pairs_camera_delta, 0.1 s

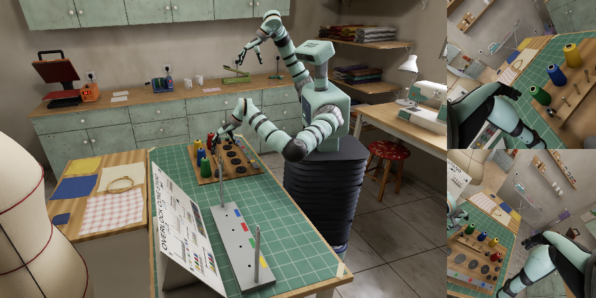R 132 -420 1254, 4 87 48, -100 2 5, 81, tips 13 -10 103, 18 89 104, 3 90 105. L 6 -21 1193, 8 85 52, 99 -14 9, 81, tips 13 10 103, 18 -89 104, 3 -90 105. Base. Camera 1607, -4 -88 -48

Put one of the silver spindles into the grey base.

R: position x=+0 y=+0 z=+0 | L: position x=-4 y=-11 z=+17 rotation rx=-1.9 ry=+1.2 rz=+2.2 | base forward=+0 left=+0 turn_left=+0.0
